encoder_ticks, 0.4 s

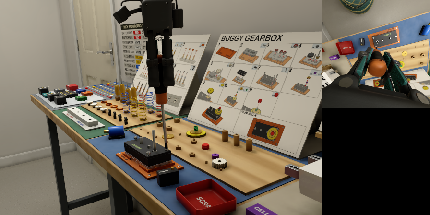R joints 110 39 67 107 -78 -76 114, 714 -121 196, 0 0 -100, 78 63 0, 30. Torso joints 709. Camera 213 -556 291, 73 64 -24, 65 -76 -6
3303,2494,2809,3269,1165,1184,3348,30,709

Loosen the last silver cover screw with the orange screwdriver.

3280,2503,2837,3272,1148,1166,2808,21,709
